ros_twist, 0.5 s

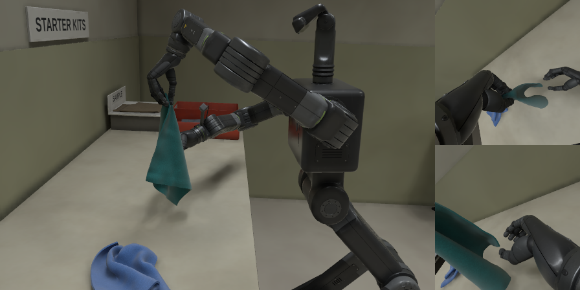R 491 -24 177, 20 89 -41, 98 -22 0, 28, tips 15 25 124, 21 68 125, 4 68 125, -12 69 121, -27 71 109. L 479 90 384, -23 0 -97, -97 -5 23, 0, tips 15 -39 125, 25 -51 126, 5 -52 127, -12 -47 121, -27 -49 109. Base. Camera 320 1231 602, 1 -96 -29, -100 -2 4

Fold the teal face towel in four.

right_twist: {linear: {x: 0.020, y: 0.077, z: -0.011}, angular: {x: 0.00, y: 0.00, z: 0.00}}
right_gripper: {position: 0.028}
right_thumb: {thumb_x: 0.000, thumb_y: 0.000, thumb_z: 0.000}
right_index: {index_x: 0.000, index_y: 0.000, index_z: 0.000}
right_middle: {middle_x: 0.000, middle_y: 0.000, middle_z: 0.000}
right_ring: {ring_x: 0.000, ring_y: 0.000, ring_z: 0.000}
right_little: {little_x: 0.000, little_y: 0.000, little_z: 0.000}
left_twist: {linear: {x: 0.000, y: 0.001, z: 0.000}, angular: {x: 0.00, y: 0.00, z: 0.00}}
left_gripper: {position: 0.000}
left_thumb: {thumb_x: 0.000, thumb_y: 0.000, thumb_z: 0.000}
left_index: {index_x: 0.000, index_y: 0.000, index_z: 0.000}
left_middle: {middle_x: 0.000, middle_y: 0.000, middle_z: 0.000}
left_ring: {ring_x: 0.000, ring_y: 0.000, ring_z: 0.000}
left_little: {little_x: 0.000, little_y: 0.000, little_z: 0.000}
cmd_vel: {linear: {x: 0.000, y: 0.000}, angular: {z: 0.000}}
